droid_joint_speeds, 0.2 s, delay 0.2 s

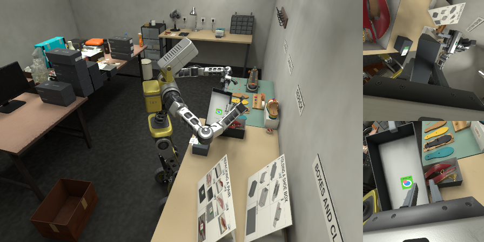R joints 59 65 -52 102 -60 68 -36, 451 -194 290, 12 78 -62, 92 -33 -23, 30. L joints 78 25 -68 67 -45 84 31, 473 -3 331, -40 -81 -43, 5 -49 87, 44. Torso joints 471. Base. Camera -133 -1363 1141, 16 79 -59, 98 -21 -1

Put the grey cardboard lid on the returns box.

[0.33, -0.16, -0.06, 0.10, -0.46, 0.25, 0.17, 0.73, -0.09, -0.01, 0.25, -0.16, -0.23, -0.19, -1.11, 0.66, 0.000, 0.000, 0.000, 0.00]
